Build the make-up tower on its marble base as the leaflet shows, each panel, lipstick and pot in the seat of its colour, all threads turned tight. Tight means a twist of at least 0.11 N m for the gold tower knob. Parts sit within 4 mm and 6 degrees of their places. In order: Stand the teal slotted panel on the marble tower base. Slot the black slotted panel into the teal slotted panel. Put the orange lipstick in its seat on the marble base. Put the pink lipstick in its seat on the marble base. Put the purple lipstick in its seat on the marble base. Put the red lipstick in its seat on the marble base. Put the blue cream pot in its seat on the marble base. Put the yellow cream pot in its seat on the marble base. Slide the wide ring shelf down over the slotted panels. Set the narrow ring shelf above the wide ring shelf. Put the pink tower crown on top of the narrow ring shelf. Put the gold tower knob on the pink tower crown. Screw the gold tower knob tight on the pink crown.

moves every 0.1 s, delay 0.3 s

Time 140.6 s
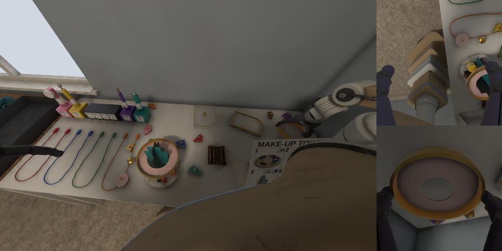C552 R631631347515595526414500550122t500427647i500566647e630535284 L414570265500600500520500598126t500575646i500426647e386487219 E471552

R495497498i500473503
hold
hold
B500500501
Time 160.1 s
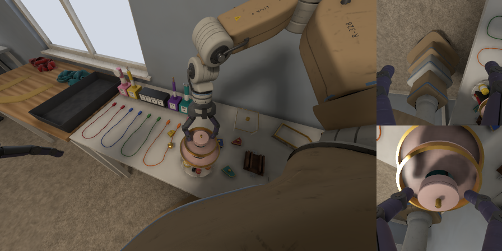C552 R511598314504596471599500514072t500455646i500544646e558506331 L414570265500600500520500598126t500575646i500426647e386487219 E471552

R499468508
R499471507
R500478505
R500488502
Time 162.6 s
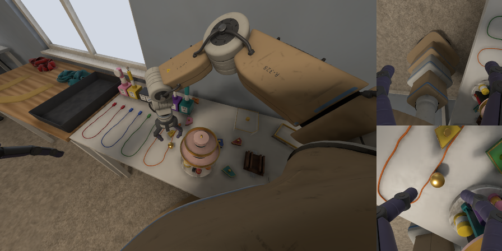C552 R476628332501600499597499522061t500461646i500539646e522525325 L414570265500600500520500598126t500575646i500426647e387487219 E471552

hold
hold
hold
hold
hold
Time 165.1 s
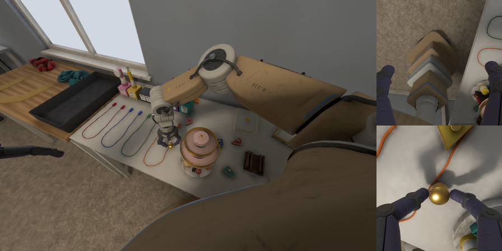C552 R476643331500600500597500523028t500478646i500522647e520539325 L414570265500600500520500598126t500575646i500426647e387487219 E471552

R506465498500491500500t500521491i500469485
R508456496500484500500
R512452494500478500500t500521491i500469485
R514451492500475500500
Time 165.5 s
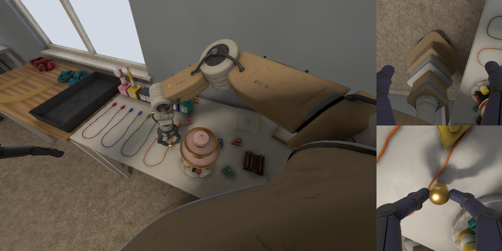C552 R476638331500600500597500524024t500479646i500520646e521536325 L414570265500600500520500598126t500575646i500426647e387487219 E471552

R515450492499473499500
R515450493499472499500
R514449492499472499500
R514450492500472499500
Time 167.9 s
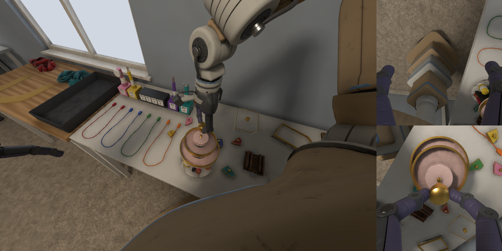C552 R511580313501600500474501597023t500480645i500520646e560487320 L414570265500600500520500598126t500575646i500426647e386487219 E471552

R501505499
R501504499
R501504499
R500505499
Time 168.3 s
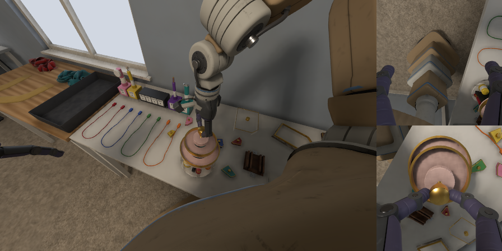C552 R511585313501600500474500597023t500480645i500520646e559489322 L414570265500600500520500598126t500575646i500426647e386487219 E471552

R501506499
R501506499
R501504499
hold
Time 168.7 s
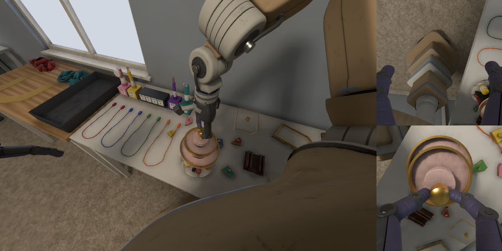C552 R510587313501600500474500597023t500480645i500520646e558491323 L414570265500600500520500598126t500575646i500426647e386487219 E471552

hold
R501503499500524499500t500524489i500465482e495500500
R501503499501548499500t500527486i500461478
R501503499501559500500t500528486i500460477
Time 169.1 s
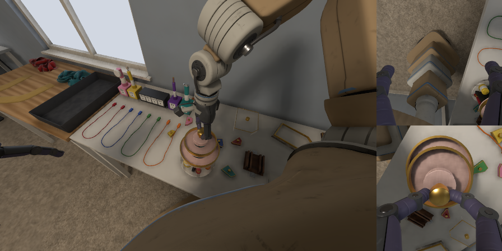C552 R510588313501600500474500597023t500481645i500520646e557491323 L414570265500600500520500598126t500575646i500426647e386487219 E471552

R501503499501560500500
R502503499500561500500e499504502
R502503499500561500500
R501503499501562500500
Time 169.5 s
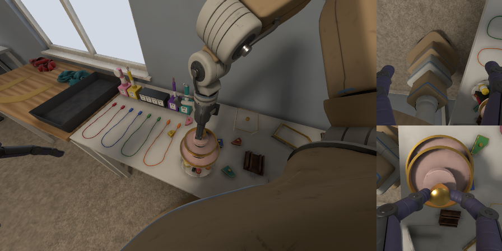C552 R510589313501600500538499593022t500481645i500520646e557492324 L414570265500600500520500598126t500575646i500426647e386487219 E471552

R501503498501561500500
R501503498501561500500e499504503
R501503498500560500500
R501503498500561500500
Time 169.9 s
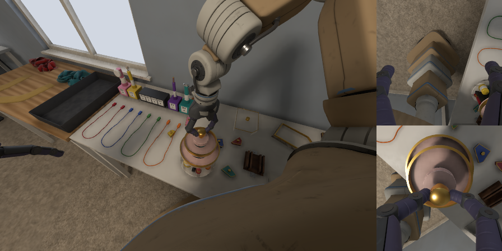C552 R510588313501600500595499531022t500481645i500520646e557492324 L414570265500600500520500598126t500575646i500426647e386487219 E471552

R501503498500562500500e498504503
R501503498501560500500
R500503498501561500500
R500503498500560500500e498504503
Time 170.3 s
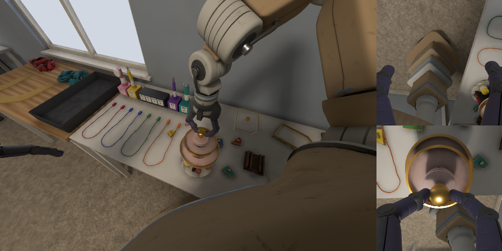C552 R511588313501600500585499448022t500481645i500520646e557494325 L414570265500600500520500598126t500575646i500426647e386487219 E471552

R500503499500561500500
R500503499501560500500
R500503499501560500500e498505503
R500503499501561500500
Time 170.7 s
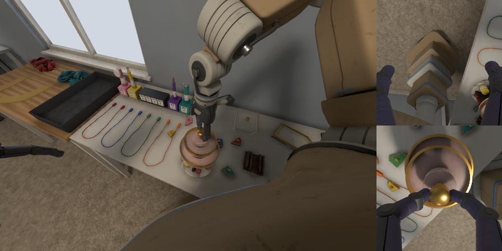C552 R510589313501600500515500401022t500481645i500520646e557494325 L414570265500600500520500598126t500575646i500426647e386487219 E471552

R500503499500562500500e498504502
R500503499500561500500
R501503499501561500500
R501503500501561500500e498504502
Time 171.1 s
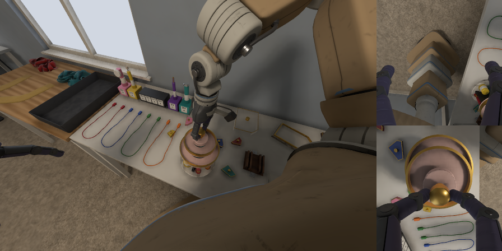C552 R510589313501600501434501424022t500481645i500520646e557495326 L414570265500600500520500598126t500575646i500426647e386487219 E471552

R501503500501561500500
R501503500501561500500
R501503499500557500500e498504503
R501503499500538500500
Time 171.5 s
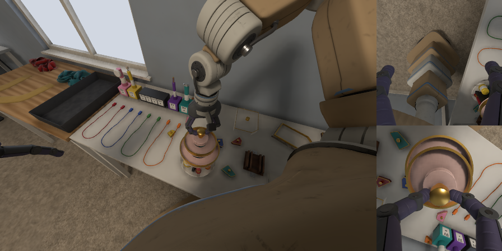C552 R510589313501600500400501501022t500481645i500520646e557496326 L414570265500600500520500598126t500575646i500426647e386487219 E471552

hold
R502503499500503500500
hold
Rt500521491i500468485
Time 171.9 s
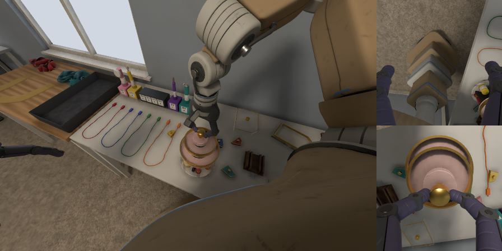C552 R510589313501600500421501561022t500481645i500520646e557496327 L414570265500600500520500598126t500575646i500426647e386487219 E471552

R501502500t500507498i500488497
R502500500t500499500i500501500
R502499500t500497500i500503500
R503498500500496500500t500496500i500505500
R502498500500477500500t500493500i500506500
R501498499500456500500t500494501
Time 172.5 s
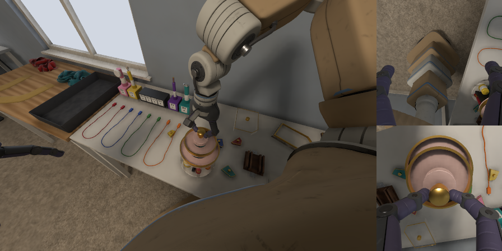C552 R510589313501600500421501562025t500479645i500520646e557496327 L414570265500600500520500598126t500575646i500426647e386487219 E471552

R501498499500444500500e499497498
R501498499499441500500
R501499499499442500500
R500499499500442500500e498499499
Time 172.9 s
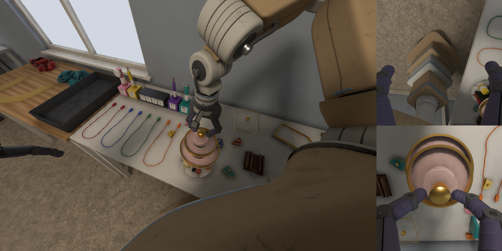C552 R511588313501600500406501534037t500473645i500527646e558496326 L414570265500600500520500598126t500575646i500426647e386487219 E471552

R500499499500442500500i500500501
R501499498500443500500
R501499499499441500500e499498498
R501499499499442500500
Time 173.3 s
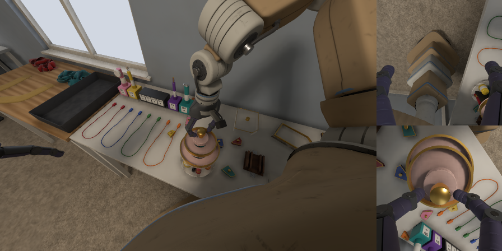C552 R511588313501600500413501451040t500471646i500528646e558495326 L414570265500600500520500598126t500575646i500426647e386487219 E471552

R500499499500441500500
R501499499500442500500
R501499499500442500500e498497498
R501499499500442500500
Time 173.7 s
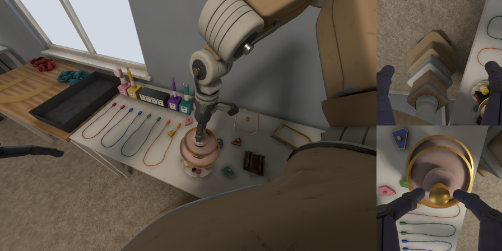C552 R511588313501600500478500402040t500471646i500528647e558494325 L414570265500600500520500598126t500575646i500426647e386487219 E471552

R500499499500441500500
R500499499499442500500
R501498499499441500500e499497498
R501499499500442500500
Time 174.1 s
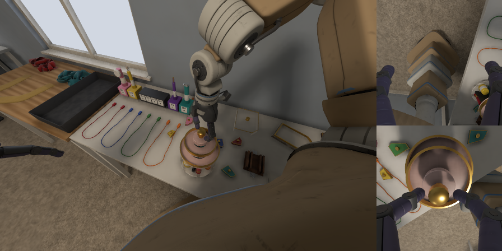C552 R511588313501600500558500419040t500471646i500528647e558493325 L414570265500600500520500598126t500575646i500426647e386487219 E471552

R501499499500441500500
R501499499499441500500e499499498
R501498499499441500500
R500499499500441500500
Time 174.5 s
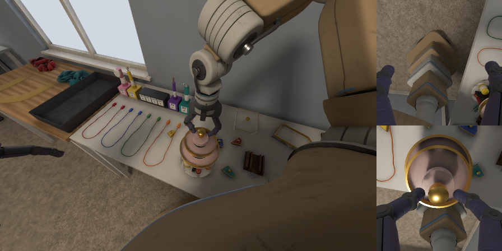C552 R511588313501600500599499489040t500471646i500528647e558493324 L414570265500600500520500598126t500575646i500426647e386487219 E471552

R500499499500441500500
R501499499499441500500e499497498
R501499499499441500500
R501499499499442500500
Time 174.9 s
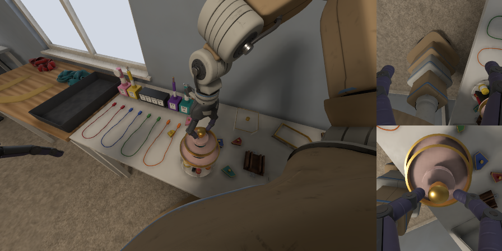C552 R511588313502600500574499567040t500471646i500528647e557492323 L414570265500600500520500598126t500575646i500426647e386487219 E471552

R501499499499441500500
R500499499499445500500e499498499
R500499499500464500500
hold
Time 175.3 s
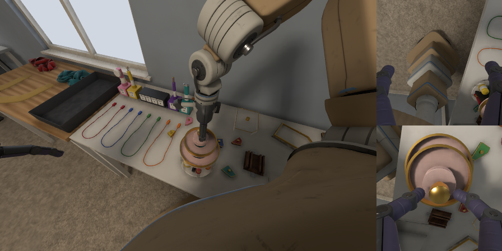C552 R511588313502600500499500600040t500471646i500528647e557491323 L414570265500600500520500598126t500575646i500426647e387487219 E471552

hold
hold
Rt500505500i500494500
hold
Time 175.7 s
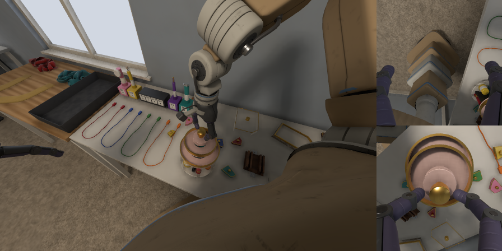C552 R511588313502600500449500586040t500471646i500528647e557490322 L414570265500600500520500598126t500575646i500426647e387487219 E471552

Rt500505500i500494500
Rt500505500i500494500
Rt500505500i500494500
Rt500502500i500499499
Rt500510496i500483493
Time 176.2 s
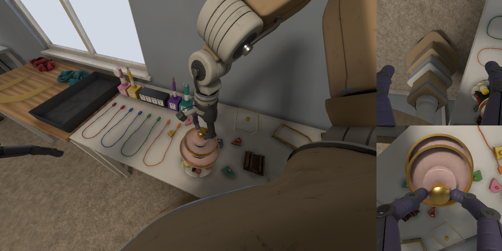C552 R511588313502600500449500586030t500476646i500523647e557490322 L414570265500600500520500598126t500575646i500426647e387487219 E471552

R501499499t500521491i500468484
Rt500529485i500458475
Ri500459476
R501500499
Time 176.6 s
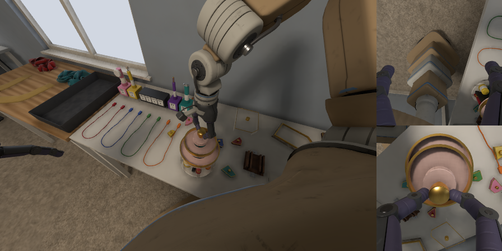C552 R511588313502600500449500586024t500479646i500520646e557490322 L414570265500600500520500598126t500575646i500426647e386487219 E471552

R501503499
R501504499500512500500i500459476
R501504499500535500500
R501504499500552500500e498505503
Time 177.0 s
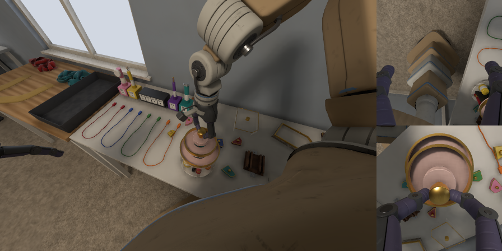C552 R511589313502600500449500586022t500480645i500519646e557490322 L414570265500600500520500598126t500575646i500426647e386487219 E471552

R501503499500559500500e498504503
R501503499501558500500
R501504499501558500500
R501503500501558500500e499505503
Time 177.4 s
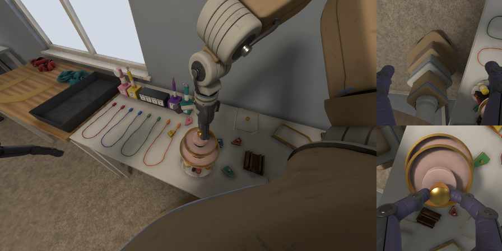C552 R511589314501600500500500600022t500481645i500519646e557491323 L414570265500600500520500598126t500575646i500426647e386487219 E471552

R501503500500559500500
R501503500501560500500
R502503499501559500500e499504503
R502503499501559500500
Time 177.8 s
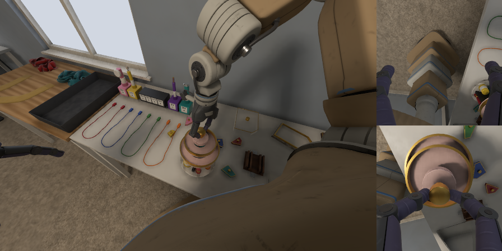C552 R511589314501600500574499567022t500481645i500519646e557492324 L414570265500600500520500598126t500575646i500426647e386487219 E471552

R502503500500560500500e499503502
R502503500500559500500
R502503499501559500500
R502504499501560500500
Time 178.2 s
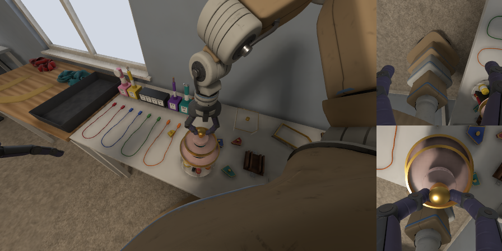C552 R511589313501600500599499489022t500481645i500519646e557493325 L414570265500600500520500598126t500575646i500426647e387487219 E471552

R502504499500560500500e498504502
R502503499500559500500
R502503499500558499500
R502504499500560499500
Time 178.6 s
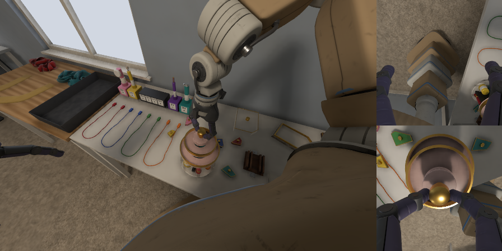C552 R511589314500600500557500418022t500481645i500519646e558494326 L414570265500600500520500598126t500575646i500426647e387487219 E471552

R502503499501559500500e498504502
R502503499501560500500
R502503498500560500500
R502503498500559500500e497504503
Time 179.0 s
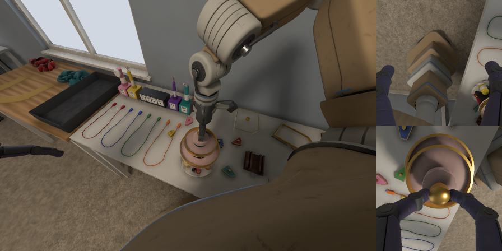C552 R511589314501600500478500402022t500481645i500519646e558495326 L414570265500600500520500598126t500575646i500426647e387487219 E471552

R502504499500559500500
R502503499500560500500
R502503498500560500500e497504501
R502503498500560499500
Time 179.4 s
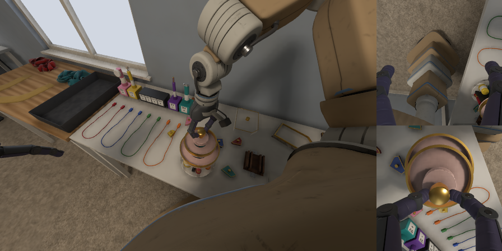C552 R511589313500600500413501451022t500481645i500519646e558496326 L414570265500600500520500598126t500575646i500426647e386487219 E471552

R501503498500560499500
R501503499500546500500
R501503499500523500500
R501503499500507500500
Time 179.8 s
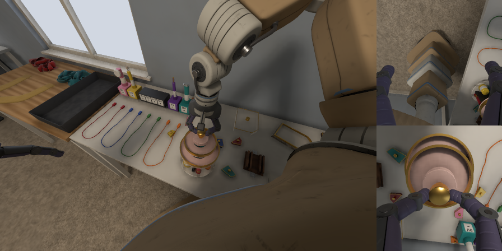C552 R511589314501600500406501534022t500481645i500519646e558496327 L414570265500600500520500598126t500575646i500426647e386487219 E471552

hold
hold
R501502499t500514495i500477491
R501500498t500501500i500499500
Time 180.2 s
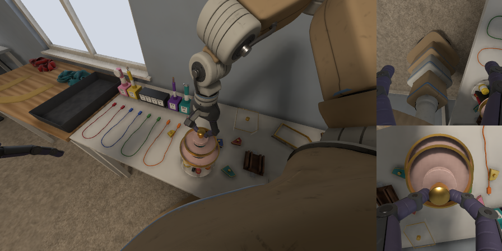C552 R511589314501600500421501561022t500481645i500519646e558497327 L414570265500600500520500598126t500575646i500426647e386487219 E471552

R501498498t500498500i500502500
R501497499500497500500t500496500i500504500
R501498499500477500500t500494500i500507500e499496498
R501498499500455500500t500493500i500507500
R501498498500444500500t500496500i500505500
R501499499499441500500i500502500
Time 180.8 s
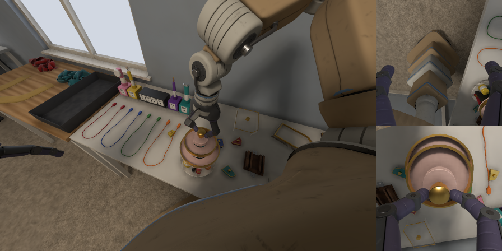C552 R511589313501600500420501560028t500477645i500522646e558497327 L414570265500600500520500598126t500575646i500426647e386487219 E471552

R501499499499442499500t500500501e499498499
R501499499500441500500
R500499499500442500500
R500499499500442500500e499498499
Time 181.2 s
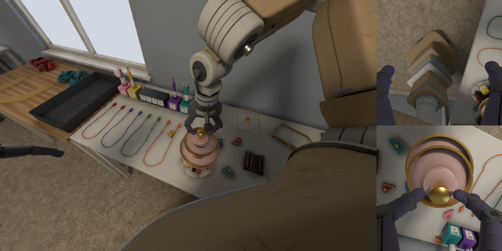C552 R511589313501600500400501493040t500471645i500528646e558496327 L414570265500600500520500598126t500575646i500426647e386487219 E471552

R501499499499441500500
R501499499499442500500
R501499499500442500500e498497498
R501499499500442500500
